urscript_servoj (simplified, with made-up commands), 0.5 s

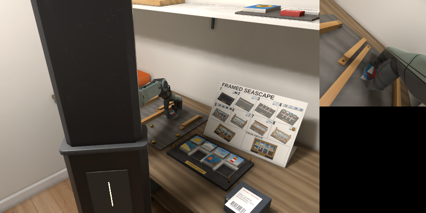R joints 30 5 79 -13 -48 22, 529 -281 32, 0 0 -100, 69 -72 0, 33, tips 19 20 149, 19 91 150, 8 52 88, -13 48 79. Torso joints 826. Base. Camera -776 -137 782, 88 -5 -47, -7 -100 -3
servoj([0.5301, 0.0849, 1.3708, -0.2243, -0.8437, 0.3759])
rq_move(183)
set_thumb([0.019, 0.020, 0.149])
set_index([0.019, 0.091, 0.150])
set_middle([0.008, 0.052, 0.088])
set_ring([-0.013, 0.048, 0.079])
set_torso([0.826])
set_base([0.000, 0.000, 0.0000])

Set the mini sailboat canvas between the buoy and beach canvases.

servoj([0.5691, 0.0451, 1.5356, -0.1795, -0.9588, 0.3010])
rq_move(217)
set_thumb([0.020, 0.031, 0.148])
set_index([0.021, 0.080, 0.149])
set_middle([0.008, 0.052, 0.080])
set_ring([-0.013, 0.049, 0.072])
set_base([0.000, 0.000, -0.0004])
